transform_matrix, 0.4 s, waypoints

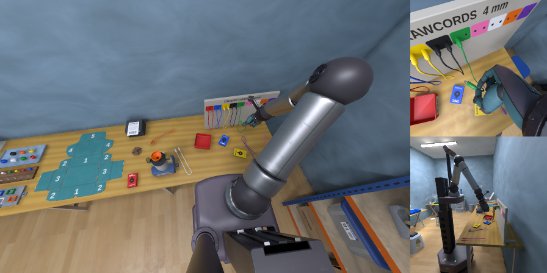R 489 -145 197, -4 56 -83, 63 -63 -45, 0, tips 18 39 106, 19 51 108, 7 46 62, -10 44 56, -22 42 51. Base. Camera 9 145 901, 51 -5 -86, -10 -99 0
matrix: 0.773 0.633 -0.039 0.489 0.542 -0.629 0.557 -0.145 0.328 -0.452 -0.829 0.197; gripper: 0.000; thumb: 0.018 0.039 0.106; index: 0.019 0.051 0.108; middle: 0.007 0.046 0.062; ring: -0.010 0.044 0.056; little: -0.022 0.042 0.051
base: 0.000 0.000 0.000

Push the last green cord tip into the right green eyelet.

matrix: 0.948 0.235 0.215 0.546 0.062 -0.798 0.600 -0.172 0.312 -0.556 -0.771 0.223; thumb: 0.020 0.055 0.096; index: 0.022 0.037 0.098; little: -0.022 0.043 0.050
